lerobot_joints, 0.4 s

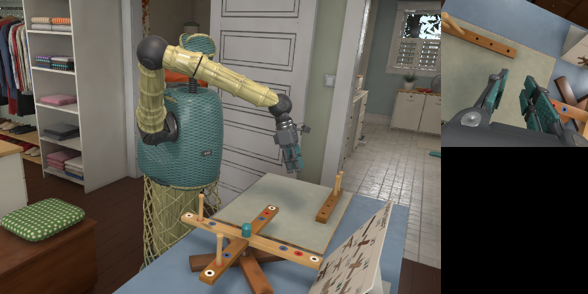R joints 139 18 52 105 -58 -50 36, 708 66 217, 30 18 -94, 52 -85 1, 34. Torso joints 533. Base. Camera 1556 -834 669, -79 53 -31, 54 84 5
{"j1.pos": 139.2, "j2.pos": 18.0, "j3.pos": 51.8, "j4.pos": 104.6, "j5.pos": -57.7, "j6.pos": -50.2, "j7.pos": 35.5, "grip.pos": 30, "t1.pos": 533.0, "forward.pos": 0.0, "left.pos": 0.0, "turn_left.pos": 0.0}

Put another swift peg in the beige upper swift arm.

{"j1.pos": 136.6, "j2.pos": 8.3, "j3.pos": 54.5, "j4.pos": 98.4, "j5.pos": -56.3, "j6.pos": -49.5, "j7.pos": 39.3, "grip.pos": 30, "t1.pos": 533.0, "forward.pos": 0.0, "left.pos": -0.1, "turn_left.pos": 0.0}
